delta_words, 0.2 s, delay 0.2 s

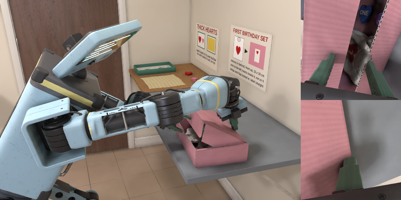R 329 569 1080, 25 95 20, 93 -30 22, 0. L 120 552 1090, 82 55 15, -54 83 -11, 56. Base. Camera 672, -1 37 93, 100 4 0

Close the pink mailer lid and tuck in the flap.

R down 5 tipaway 0 L right 2 down 6 away 1 tipleft 1 open 1 B500500500
